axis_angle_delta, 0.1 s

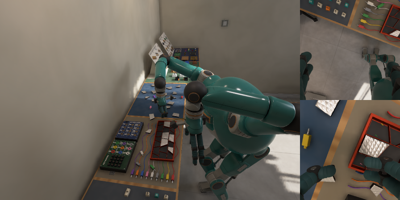R 419 -121 62, 0 2 -100, -16 99 2, 42, tips 0 -31 129, 12 29 131, -12 29 131. L 368 378 266, 0 0 -100, 0 -100 0, 126, tips 0 75 145, 12 -74 147, -12 -74 147. Base. Camera 535 865 786, -4 -85 -52, -99 9 -8

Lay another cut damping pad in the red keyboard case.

right position: 0.1 -6.8 0.0; rotation: -0.05 0.03 -1.00 12.0; gripper: 4.2; thumb: 0.0 0.0 0.0; index: 0.0 0.0 0.0; middle: 0.0 0.0 0.0
left position: 0.0 0.0 0.0; rotation: 0.92 0.38 -0.05 0.1
